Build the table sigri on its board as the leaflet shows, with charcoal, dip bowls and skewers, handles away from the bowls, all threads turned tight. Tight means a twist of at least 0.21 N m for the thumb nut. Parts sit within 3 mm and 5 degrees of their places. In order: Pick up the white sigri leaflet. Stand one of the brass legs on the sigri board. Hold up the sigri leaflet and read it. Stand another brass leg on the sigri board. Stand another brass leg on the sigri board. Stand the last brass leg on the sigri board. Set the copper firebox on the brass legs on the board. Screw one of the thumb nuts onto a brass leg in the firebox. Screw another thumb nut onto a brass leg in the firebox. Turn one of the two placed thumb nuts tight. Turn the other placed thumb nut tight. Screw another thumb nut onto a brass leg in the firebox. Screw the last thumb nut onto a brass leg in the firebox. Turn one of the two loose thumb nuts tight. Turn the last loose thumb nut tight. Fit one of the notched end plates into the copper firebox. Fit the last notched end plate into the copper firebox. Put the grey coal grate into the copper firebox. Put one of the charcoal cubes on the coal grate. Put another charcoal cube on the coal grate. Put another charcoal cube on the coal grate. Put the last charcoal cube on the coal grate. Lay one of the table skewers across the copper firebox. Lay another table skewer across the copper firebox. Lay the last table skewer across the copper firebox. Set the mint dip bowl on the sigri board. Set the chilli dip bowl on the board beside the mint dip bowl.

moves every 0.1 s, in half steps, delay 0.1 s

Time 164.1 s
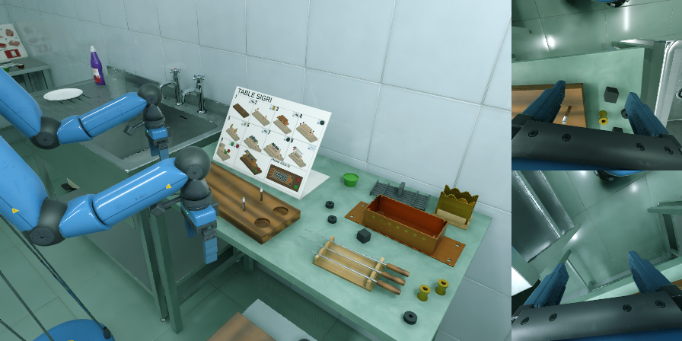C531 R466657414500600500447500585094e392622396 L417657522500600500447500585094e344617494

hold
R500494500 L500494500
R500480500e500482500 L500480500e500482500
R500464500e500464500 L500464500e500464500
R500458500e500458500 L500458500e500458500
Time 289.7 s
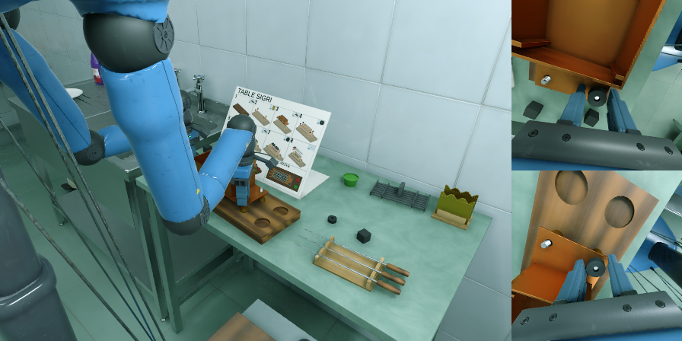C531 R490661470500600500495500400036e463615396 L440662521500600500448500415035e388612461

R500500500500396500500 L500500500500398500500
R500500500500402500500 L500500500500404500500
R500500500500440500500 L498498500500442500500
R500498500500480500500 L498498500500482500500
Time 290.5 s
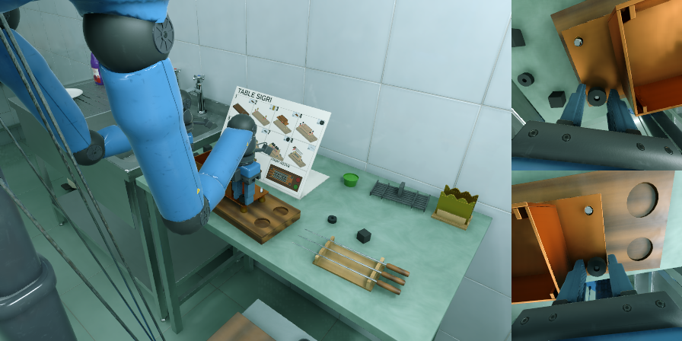C531 R490661470500600500574500433036e463615396 L440661521500600500529500404035e388612461

hold
hold
hold
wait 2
R500498500500546500500 L500500500500544500500
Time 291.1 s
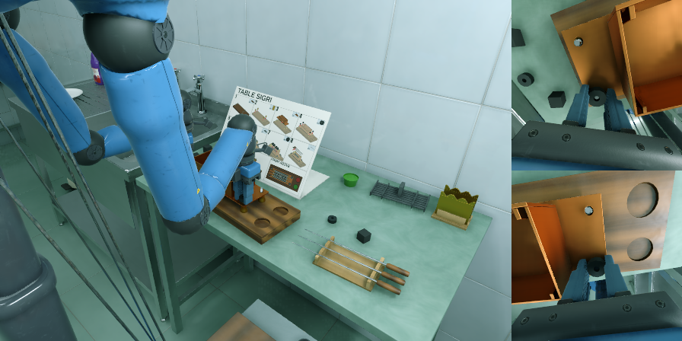C531 R490661471500600500574500433027e463615396 L440662521500600500529500404027e388612461

R500498500500592500500 L500500500500588500500
R500500500500604500500 L500500500500602500500
R500500500500604500500 L500500500500602500500
R500498498500606500500 L500500500500602500500
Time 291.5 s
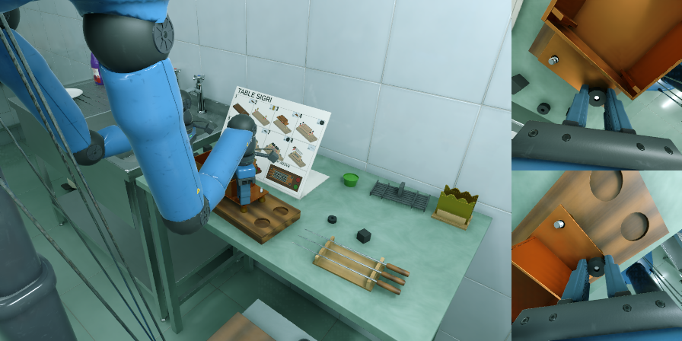C531 R490661471500600500519500402027e463615396 L440662521500600500467500406027e387612461

R500498498500606500500 L500500500500602500500
R500498498500606500500 L500500500500602500500
R500498498500604500500 L500500500500602500500
R500498498500604500500 L500500500500602500500
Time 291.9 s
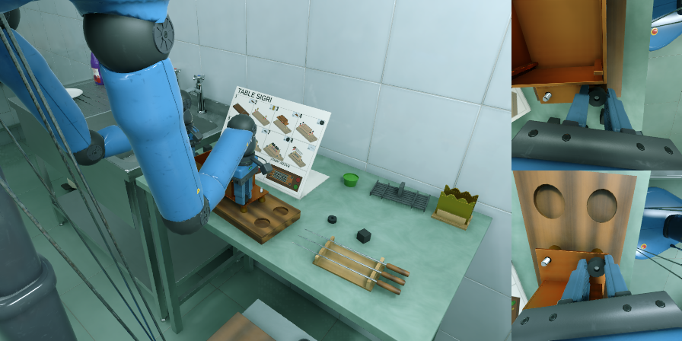C531 R490661471500600500441500419027e463615396 L440662521500600500410500457027e387612461

R500498498500606500500 L500500500500602500500
R499498498500606500500 L500500500502602500500
R499498498500604500500 L500500500502602500500
R499498498500606500500 L500500500500602500500
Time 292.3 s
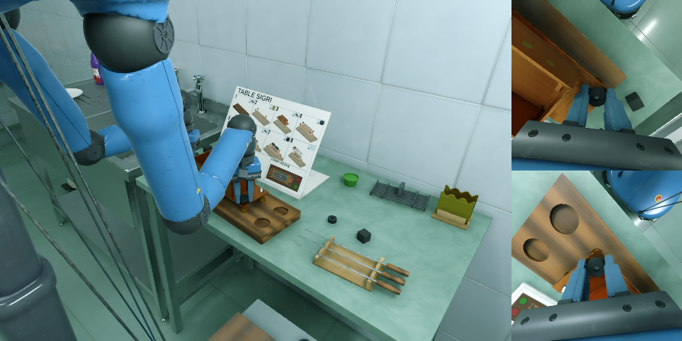C531 R490661471500600500401500487027e463615396 L440662521500600500406500533027e388612461

R499500498500606500500 L500500500500602500500
R499498498500604500500 L500500500502602500500
R499498498500604500500 L500500500500602500500
R499498498500606500500 L500500500500602500500
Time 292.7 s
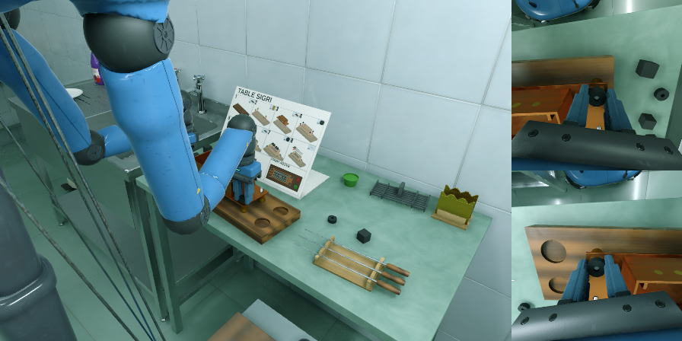C531 R490661471500600500422500563027e463615396 L440662521500600499457501590027e388612461

R499498498500606500500 L500500500502602500500
R499498498500604500500 L500500500502602500500
R499498498500604500500 L500500500500604500500
R499498498500606500500 L500500500500604500500
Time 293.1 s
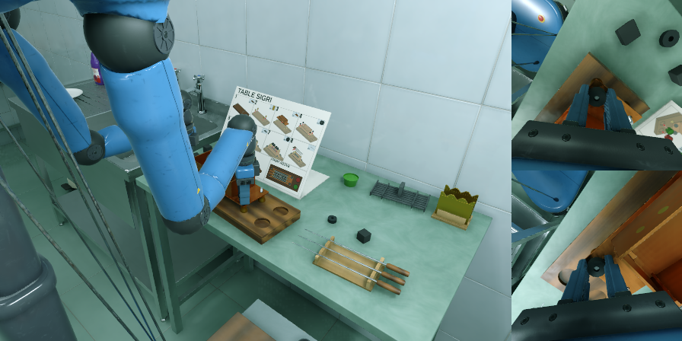C531 R490661471500600500492500600027e463615396 L440662521500600499534501594027e388612461

R499498498500606500500 L500500500500602500500
R498498500500606500500 L500500500500602500500
R498500500500604500500 L500500500500602500500
R498500500500604500500 L500500500500602500500
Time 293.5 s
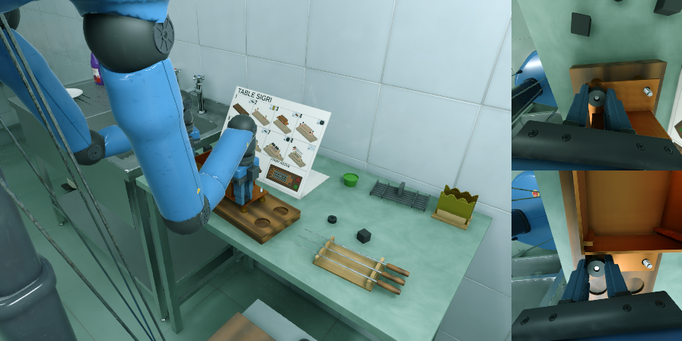C531 R490662471500600500568500574027e463615396 L440662521500600500591500541027e388612461

R498500500500606500500 L500500500500602500500
R498498500500606500500 L500500500500602500500
R498498500500598500510 L500500500500594500510
R498498500500560500508 L500500500500558500508
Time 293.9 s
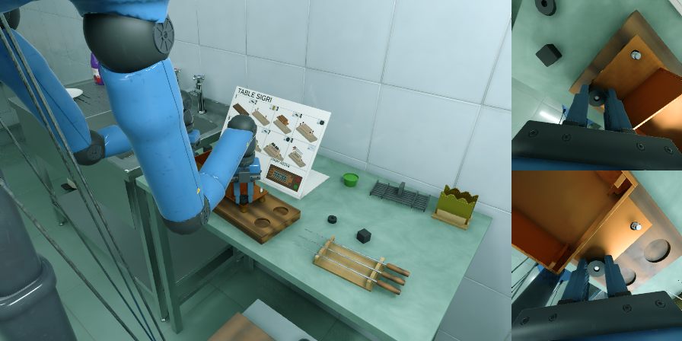C531 R490662470500600500600500502027e463615396 L440662521500600500594500465027e388612461

L500500500500520500500
hold
hold
hold
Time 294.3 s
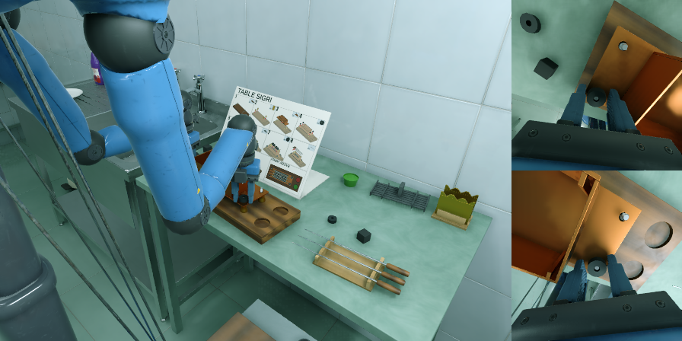C531 R490661471500600500599500485035e463615396 L440662521500600500586500450035e388612461

R500500500500492500500 L500500500500492500500
R502500500500456500500 L500500500500456500500
R502500500500416500500 L500498500500418500500
R500500498500398500500 L500498498500402500500
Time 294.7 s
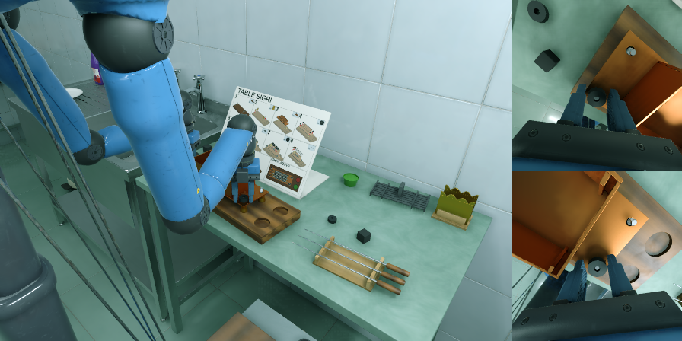C531 R490661471500600500600500509035e463615396 L440662521500600500596500472035e388612462

R499500498500394500500 L500500498500398500500
R500500500500394500500 L498500500500398500500
R500498500500396500500 L498500500500398500500
R500498500500396500500 L500500500500398500500
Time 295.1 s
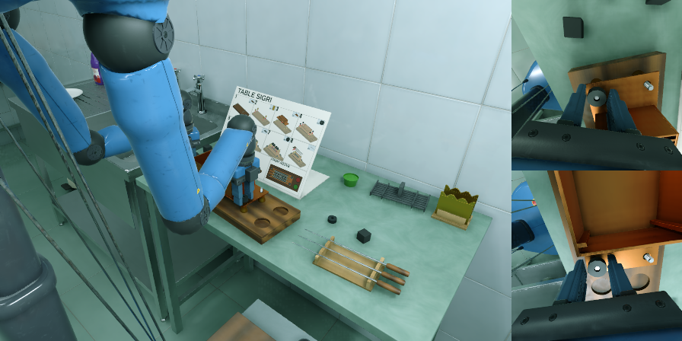C531 R490662470500600500562500579035e463615396 L440662521500600500588500548035e388612461

R500500500500394500500 L500500500500398500500
R500500500500394500500 L500498500500398500500
R500500500500396500500 L500498500500398500500
R500500500500396500500 L500500500500398500500
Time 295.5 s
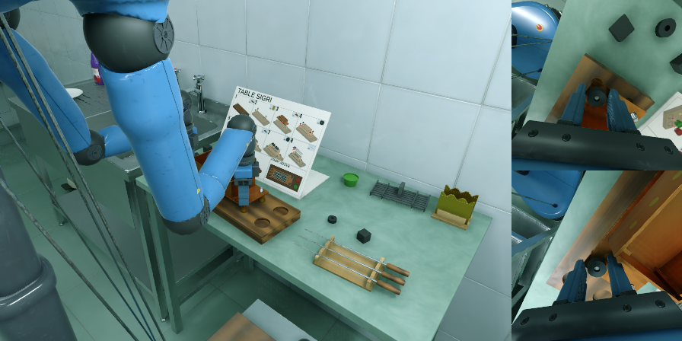C531 R490662470500600500485500599035e463615396 L440662521500600500528500596035e388612461

R500500500500396500500 L500500500500398500500
R500498500500396500500 L500498500500398500500
R500498500500394500500 L500498500500398500500
R500500500500394500500 L500500500500398500500
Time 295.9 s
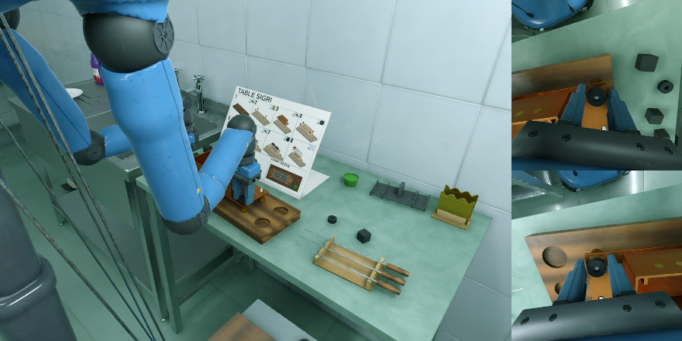C531 R490661471500600500418500558035e463615396 L440662521500600500451500587035e388612461

R500500498500394500500 L500500498500398500500
R499500498498396500500 L500500498500398500500
R498500500498396500500 L498500500500398500500
R500498500500394500500 L498500500500398500500
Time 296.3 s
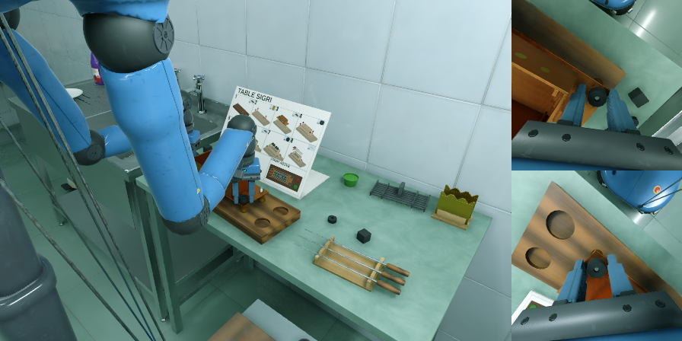C531 R490662470500600500402500480035e463615396 L440662521500600500404500527035e388612461

R500498500500394500500 L500498500500398500500
R500500500500396500500 L500498500500398500500
R500500500500396500500 L500500500500398498500
R500500500500394500500 L500500500500398498500
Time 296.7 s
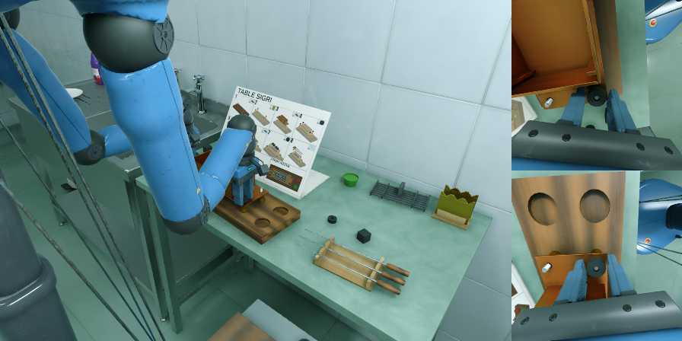C531 R490662470500600500447500415035e463615396 L440662521500600500413500451035e388612462

R500500500500394500500 L500500500500398500500
R500498500500396500500 L500500500500398500500
R500498500500396500500 L500500500500398500500
R500500500500396500500 L500498500500398500500
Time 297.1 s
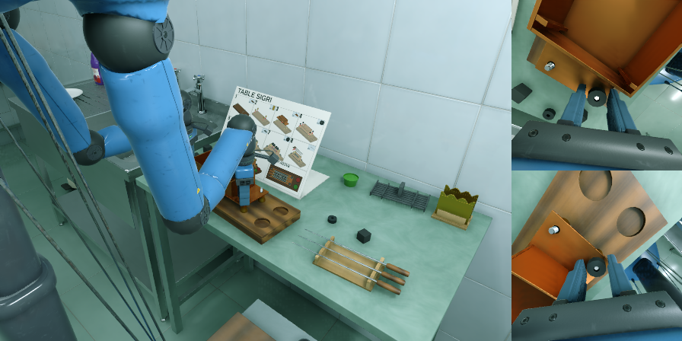C531 R490661471500600500525500403035e463615396 L440662521500600500474500403035e388612461

R500500500500402500500 L500498500500404500500
R499500498500440500500 L500500498500442500500
R499500498500480500500 L500500498500482500500
R500500500
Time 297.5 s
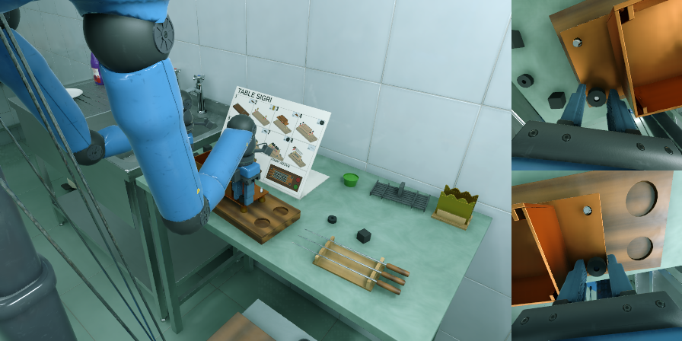C531 R490662470500600500574500432035e463615396 L440662521500600500529500404035e388612461

R500498500500500500480 L500498500500500500481
R500498500
hold
L498500500
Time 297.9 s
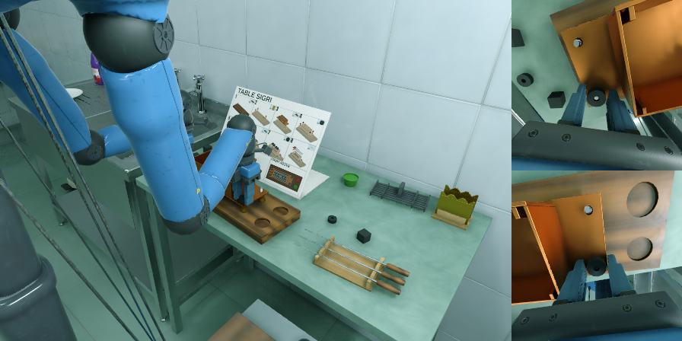C531 R490661470500600500574500433035e463615396 L440662521500600500529500404028e388612461

hold
hold
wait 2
R500500500500546500500 L498500500500544500500
R500500500500590500500 L498500500500588500500
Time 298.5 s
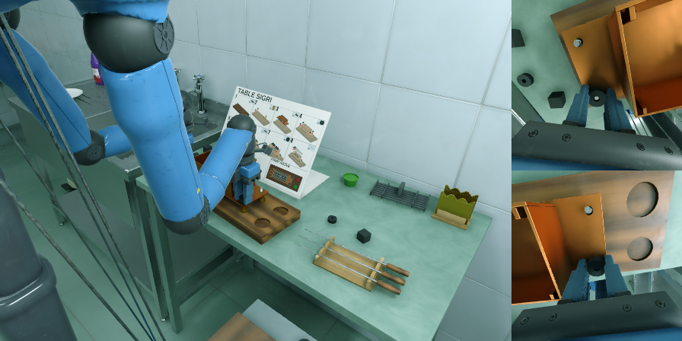C531 R490661470500600500574500433027e463615396 L440662521500600500529500404027e388612461

R500500500500604500500 L500500500500602500500
R500500500500606500500 L500500500500602500500
R500500498500606500500 L498500500500602500500
R500500498500606500500 L498500500500602500500
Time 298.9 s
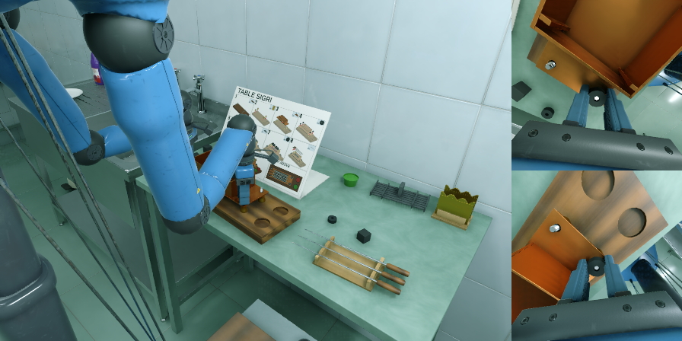C531 R490661471500600500508500400027e463615396 L440662521500600500459500409027e388612461

R500500498500604498500 L500500500500602500500
R500500498500604498500 L500500500500602500500
R500500498500606500500 L500500500500602500500
R500500498500606500500 L500500500500602500500
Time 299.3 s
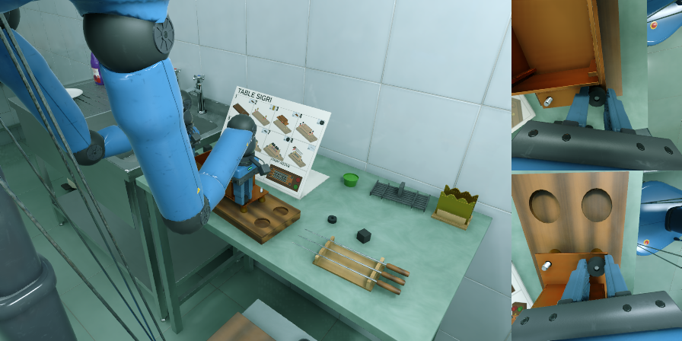C531 R490662471500600500434500425027e463615396 L440662521500600500406500465027e387612461

R500500498500604498500 L500500500500602500500
R499500498500604498500 L500500500500604500500
R499500498500606498500 L500500500500604500500
R499500498500606500500 L500500500500602500500
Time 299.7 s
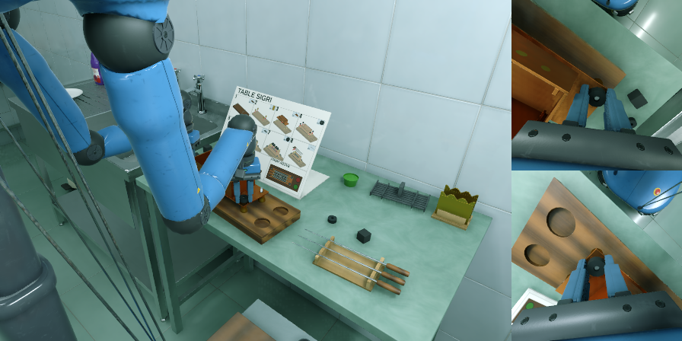C531 R490662471500600500400500497027e463615396 L440662521500600500410500543027e387612461

R499500498500606500500 L500500500500602500500
R499500498500606500500 L500500500500602500500
R499500498500604500500 L500500500500602500500
R499500498500604500500 L502500500500602500500
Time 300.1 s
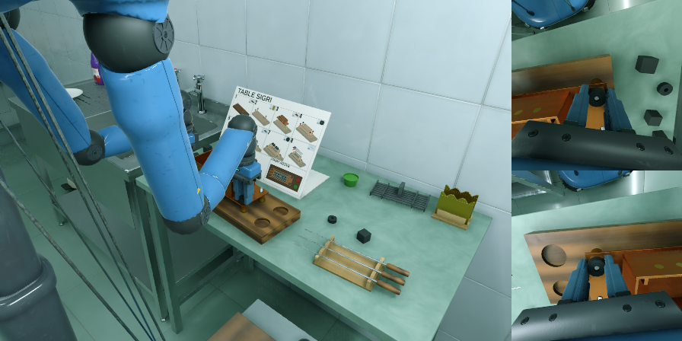C531 R490662471500600500430500571027e463615396 L439662521500600500467500594027e387612461

R499500498500606500500 L502500500500602500500
R499500498500606500500 L500500500500602500500
R499500498500604500500 L500500498500602500500
R498500500500604500500 L500500498500602500500
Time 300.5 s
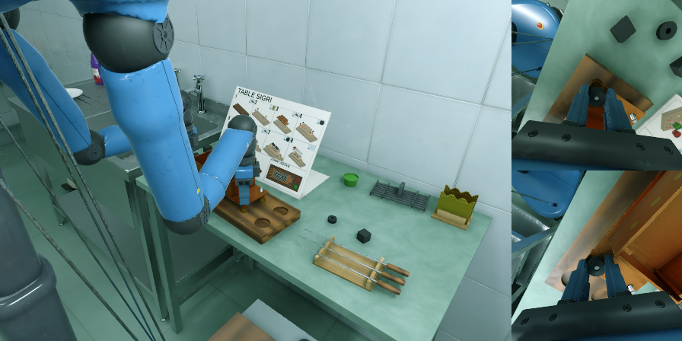C531 R490662471500600500503500600027e463615396 L439662521500600500544500590027e388612461

R498500500500606500500 L500500498500604500500
R498500500500606500500 L500500498500604500500
R498500500500606500500 L500500498500604500500
R498500500500608500500 L500500500500604500500
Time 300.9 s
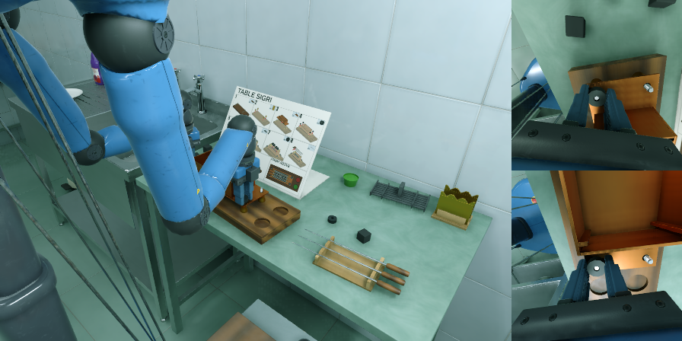C531 R490662470500600500574500568027e463615396 L440662521500600500594500533027e388612461

R498500500500608500500 L500500500500606500500
R499500498500602500500 L500500500500600500500
R499500498500566500500 L500500500500564500500
hold
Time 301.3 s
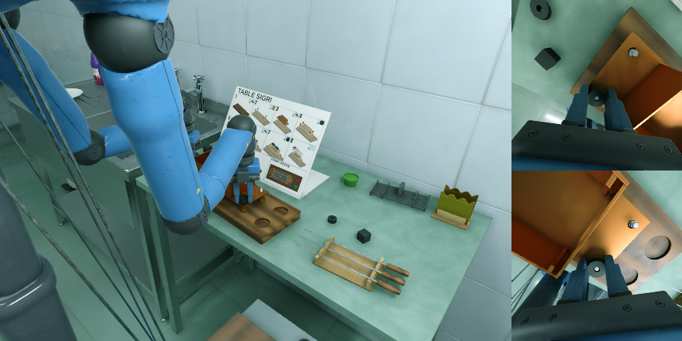C531 R490662471500600500600500496028e463615396 L440662521500600500591500459028e388612461

hold
R500500500500502500500
R500500500500502500510 L500500498500504500510
hold
hold
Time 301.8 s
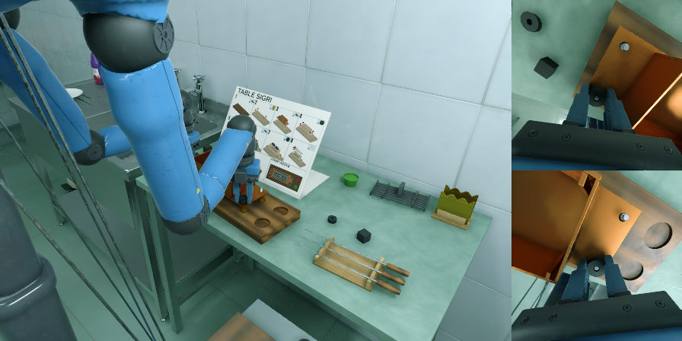C531 R490662470500600500599500486027e463615396 L440662521500600500587500451026e388612461

hold
hold
hold
hold
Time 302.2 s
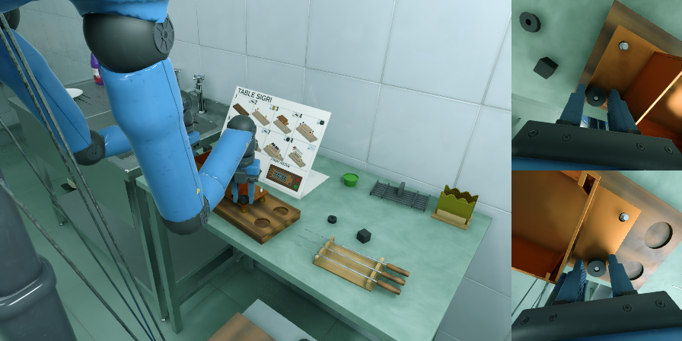C531 R490662470500600500599500485037e463615396 L440662521500600500587500450036e388612461

hold
R504470499500498500500 L498472501500496500500
R513446497500490500500 L497448503500490500500
R544464496500470500500 L496462507500470498500
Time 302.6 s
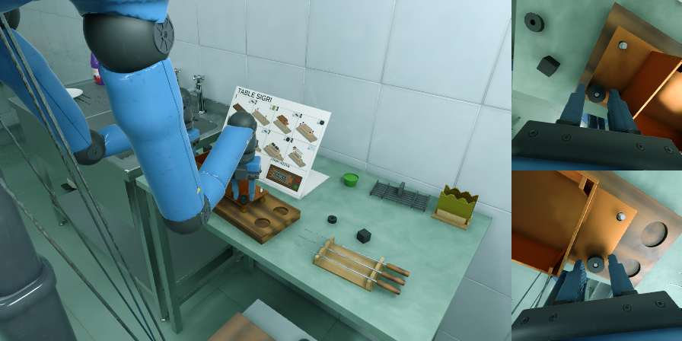C531 R491657470500600500599500487037e463615396 L439658521500600500588500452036e388612462

R575496496500450502503 L495486511500450500500
R596514495498438501500 L494498517500436500500
R604520495498434500504 L493502519500430500500
R606520495500432498500 L491502518500430500500
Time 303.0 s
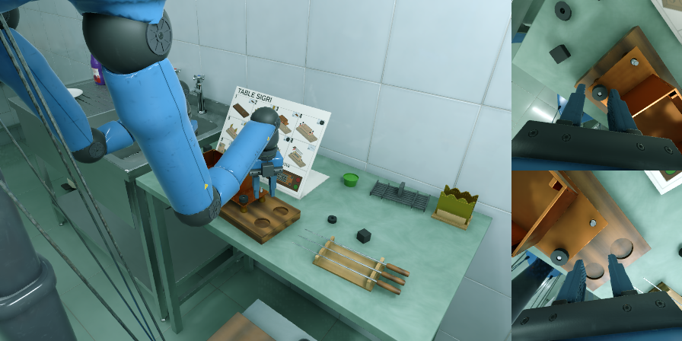C531 R508657469499600499597501526037e469613400 L438655524500600500600500490036e388611463

R606520495502430499505 L489502518500428500503
R607522493500428498500 L490504516500428500500
R605522493500428498500 L490504516500428500500
R607520493500430500500 L492502517500428500500
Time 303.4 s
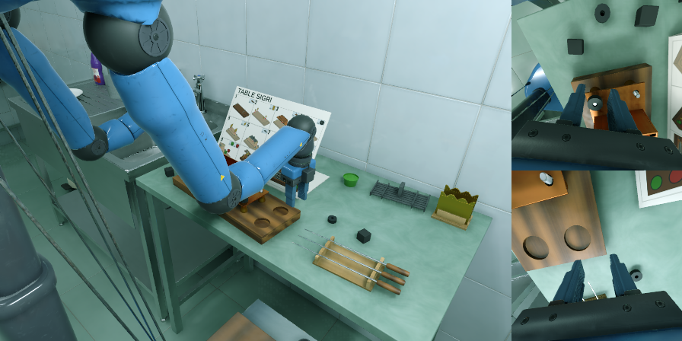C531 R532662468500600500569500572042e479609406 L436656528500600500590500544039e388611465

R604520495500432500503 L491504518500428500500
R594518496500438498500 L491504518500428500500
R575516498500450498500 L492504517500430500500
R542508498500472498500 L490504516500430500500
